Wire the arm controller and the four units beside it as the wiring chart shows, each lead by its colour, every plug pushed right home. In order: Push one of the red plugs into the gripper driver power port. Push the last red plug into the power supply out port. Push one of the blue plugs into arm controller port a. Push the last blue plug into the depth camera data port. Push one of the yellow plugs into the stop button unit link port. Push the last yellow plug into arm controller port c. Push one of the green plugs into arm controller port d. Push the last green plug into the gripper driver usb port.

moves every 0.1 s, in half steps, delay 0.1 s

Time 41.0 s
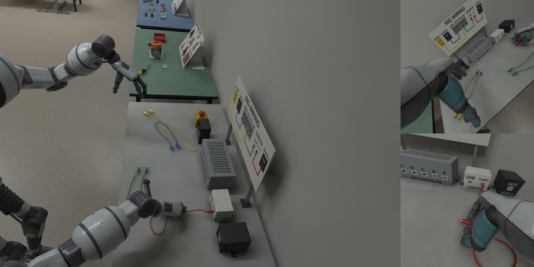C541 R503775419498592539600502499012t524535633i526581635m509554593e394719317 L435697538500600500400500509119t521514652i530370654m506370654e325712572

Ri501496500e504494499
R504502501i501496500
Ri501496500
R502502501t500502500i500496500
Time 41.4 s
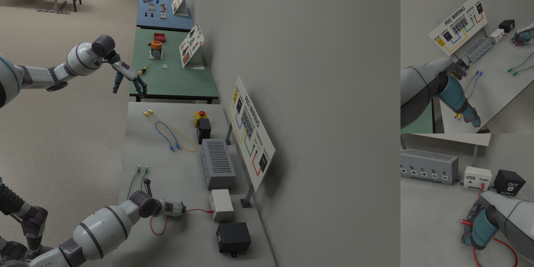C541 R504775419498592539600502499004t524540633i527575635m509554593e395718317 L435697538500600500400500509119t521514652i530370654m506370654e325712572

Rt500503501i500496501
Rt499504501i500496501
Rt499504500i500495500
Rt500502499i501497498
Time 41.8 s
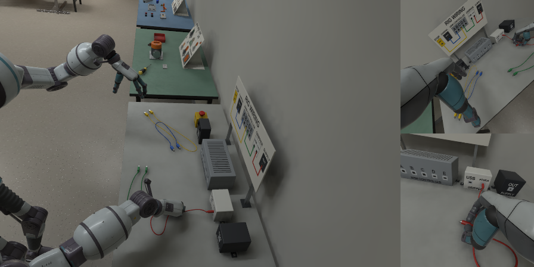C541 R504775419498592539600502499000t524543633i527570636m509554593e395718317 L435697538500600500400500509119t521514652i530370654m506370654e325712572

Rt501508496i502491495m500500497
Rt502514493i503486492m500499496
Rt502515493i503485492m500499496
Rm500500496
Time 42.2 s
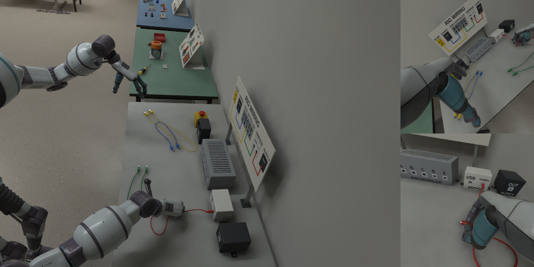C541 R504775419498592539600502499000t525544633i528568635m509554589e395718317 L435697538500600500400500509119t521514652i530370654m506370654e325712572

Rt502516493m500500496
Rm500500496
R500500500i503485491m500500496
R502496499
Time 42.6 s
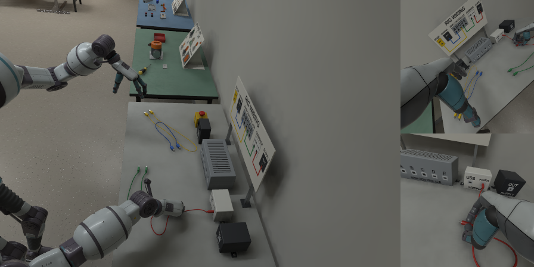C541 R504775419498592539600502499000t525544633i527568635m509554585e395718317 L435697538500600500400500509119t521514652i530370654m506370654e325712572

R505484497t502514493i503486492m500500496
R506472495502502501500t501511495i501489494m500500496
R507456490505510506500t501508497i501492496m500501497
R511446484507518510500
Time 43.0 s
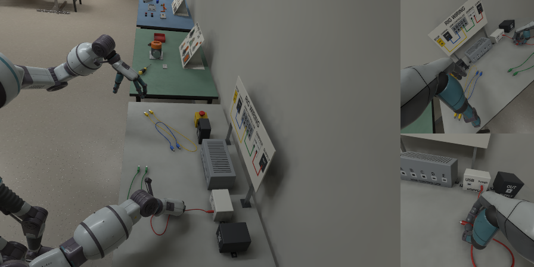C541 R505769418498591541600504496000t524544633i527568636m509554579e396717316 L435697538500600500400500509119t521514652i530370654m506370654e325712572

R514440479511524513500t501509496i502491495m500502499e509482492
R513444477514528517500t501508496i502492496e509482492
R514444473514530517500
R515446469514530517500t501509496i501491495
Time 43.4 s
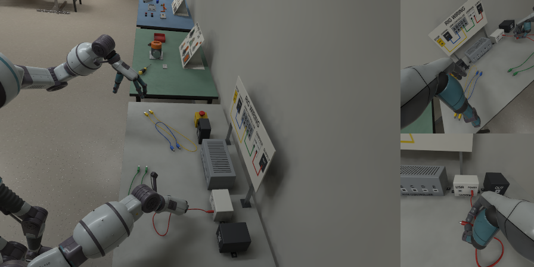C541 R508756413498587550596516477000t524544634i528569636m509556578e397714315 L435697538500600500400500509119t521514652i530370654m506370654e325712572

R517450463514530517500t501511495i501490494
R520454460513530518500t501510496i501490495
R521460456513530518500t502510495
R523464455514530517500t502512494i503488493
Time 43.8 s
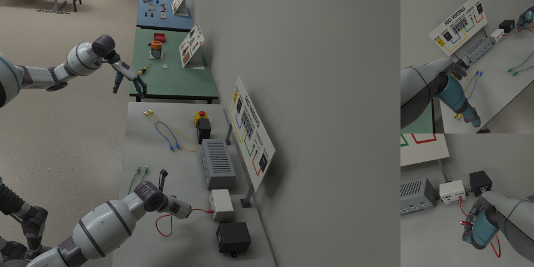C541 R512746405499580560585532458000t524544634i527568636m509556578e398712314 L435697538500600500400500509119t521514652i530370654m506370654e325712572

R527474449514530517500t502514493i503487492e506484493
R531482449514530517500t501510495i501490494e507484496
R536494448514530517500t501508496i499492495
R537508450514530517500t502509496i500491495
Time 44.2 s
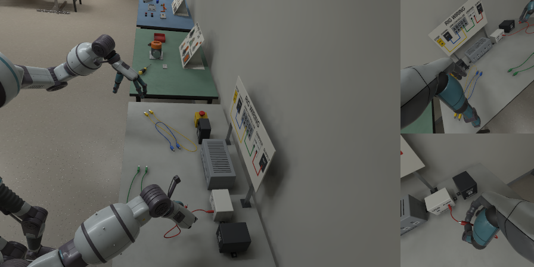C541 R518741396504574567572545446000t524544634i528568636m509556578e400709313 L435697538500600500400500509119t521514652i530370654m506370654e325712572

R540520455512530516500t502510495i502490494
R542528462512530516500t502509496i502491495
R543536473514530517500t502510495i502490494
R543540479514532517500t502512494i502488493
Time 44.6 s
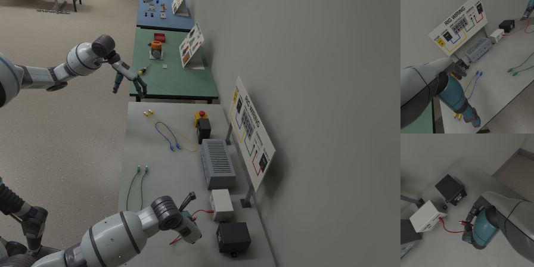C541 R527746387511567573552559438000t524544634i528568636m509556578e402709318 L435697538500600500400500509119t521514652i530370654m506370654e325712572

R544544484512532516500t502514493i502487492
R543546487512532516500t502515492i503485491
R543546496512532516500t502517491i503484490
R542544500512530516500i503484490
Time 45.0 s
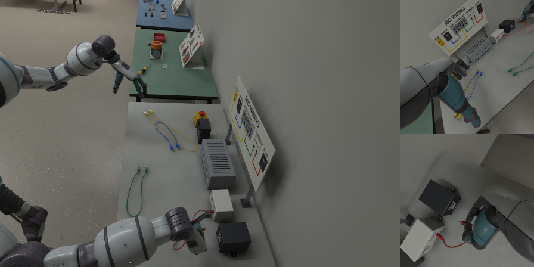C541 R536755383520561577528571436000t524544633i528568636m509556578e407708329 L435697538500600500400500509119t521514652i530370654m506370654e325712572

R535540502511526513500
R527532501508522509500
R516518501503514505500
R508506500
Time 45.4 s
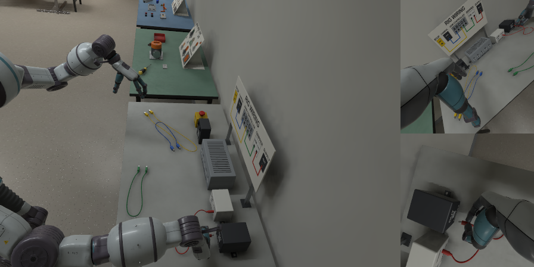C541 R544763384528557577509578439000t524545633i528569636m509556578e412705338 L435698538500600500400500509119t521514652i530370654m506370654e325712572

R502502501500502500500t502515493i502485491
R500502500500502500500t502510495i501489494m500500499
Rt502507496i500492495
hold
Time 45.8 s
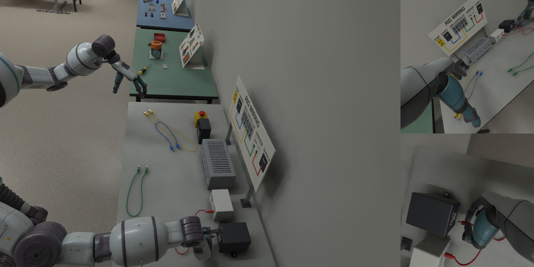C541 R544763384529557577509578439000t524544633i527569636m509556578e412705339 L435697538500600500400500509119t521514652i530370654m506370654e325712572

Rm500500501
Rt501508497
R502502501500502500500
R506512500501510504500
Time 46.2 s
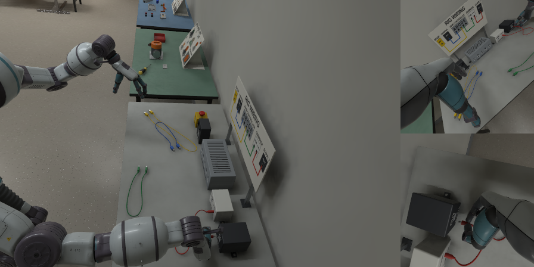C541 R544763384529557577508578438000t524544633i528568636m509556578e412705339 L435697538500600500400500509119t521514652i530370654m506370654e325712572

R513518499500518508500
R516514501498514506500
R516504501t501509496i501491495
R512500501t501508497i501492496
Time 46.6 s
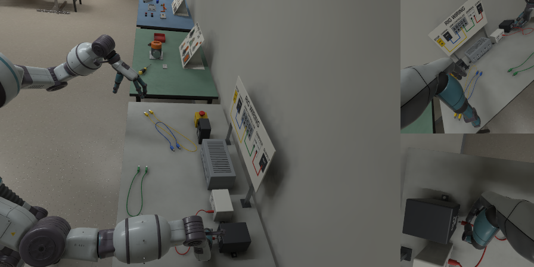C541 R547766383534558574500579438000t524544634i528568636m509556579e415702344 L435698538500600500400500509119t521514652i530370654m506370654e325712572

R510500501
R510498501
R510498503
Rt502509496i502491495
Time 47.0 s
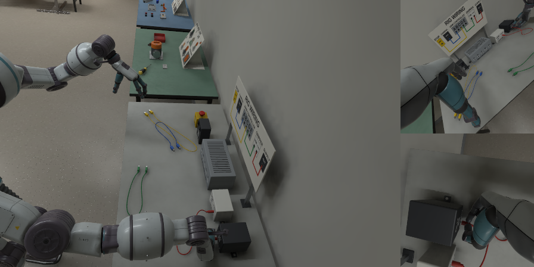C541 R549766383534559574500578438000t524544634i527569636m509556579e417699347 L435697538500600500400500509119t521514652i530370654m506370654e325712572

R504500501t502510495i502489494
Rt502512495i502488493
Rt503513494i503486492
R504502501t503515493i503485491
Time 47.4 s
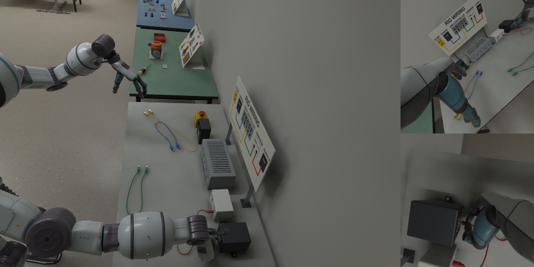C541 R550766383534559574500578438000t524545633i530569637m509556579e417699347 L435697538500600500400500509119t521514652i530370654m506370654e325712572

Rt503516492i501483489
R503496503500500500500i497483488
hold
Ri504484489
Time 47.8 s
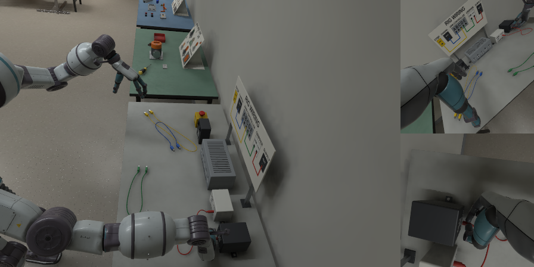C541 R550766384534559574500578438000t522545634i527569637m509556579e418698348 L435697538500600500400500509119t521514652i530370654m506370654e325712572

hold
hold
R502500499
R507496496
